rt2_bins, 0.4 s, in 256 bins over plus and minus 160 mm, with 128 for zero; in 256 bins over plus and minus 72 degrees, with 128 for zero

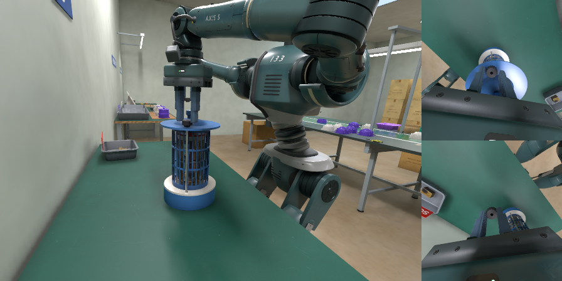R 351 -162 298, 0 0 -100, -83 56 0, 23. L 427 133 256, 0 0 -100, 67 -74 0, 31. Base. Camera 552 623 320, -35 -91 -24, -94 35 4

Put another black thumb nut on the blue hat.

0 128 128 128 128 128 128 254 128 128 128 128 128 208 183 128 128 128
